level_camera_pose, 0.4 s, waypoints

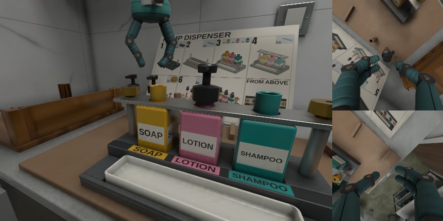R 310 -19 235, 0 100 1, 94 0 35, 33, tips 0 -26 145, 12 24 146, -12 24 147. L -34 -5 396, 0 100 0, -96 0 -26, 35, tips 0 27 146, 12 -26 147, -12 -25 146. Base. Head 4 17. Camera 166, 0 30 95, 100 0 0
R577495309500600501594500535033t500500500i500500500m500500500 L491499349500600500404500474035t500500500i500500500m500500500 B500500500 E500500

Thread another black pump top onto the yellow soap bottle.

Rm500499500 L491514349500600500403500474041t500503500i500497500m500497501
